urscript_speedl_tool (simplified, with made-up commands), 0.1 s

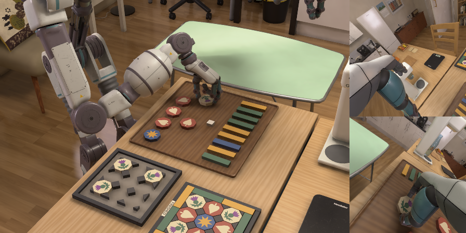R 114 1103 1623, 0 100 0, 87 0 -50, 34, tips 21 20 153, 21 94 155, 9 54 86. L 370 636 1437, 0 100 0, -65 0 76, 119, tips 22 14 152, 30 -130 154, 6 -130 154. Camera 1135, -1 59 80, 100 1 0

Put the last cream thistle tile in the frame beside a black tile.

right: speedl(in_tool([-0.105, 0.010, -0.079, 0.00, 0.00, 0.00]), a=5)
right: rq_move(215)
right: set_thumb([0.000, 0.000, 0.000])
right: set_index([0.000, 0.000, 0.000])
right: set_middle([0.000, 0.000, 0.000])
left: speedl(in_tool([0.000, 0.000, 0.000, 0.00, 0.00, 0.00]), a=5)
left: rq_move(0)
left: set_thumb([0.000, 0.000, 0.000])
left: set_index([0.000, 0.000, 0.000])
left: set_middle([0.000, 0.000, 0.000])
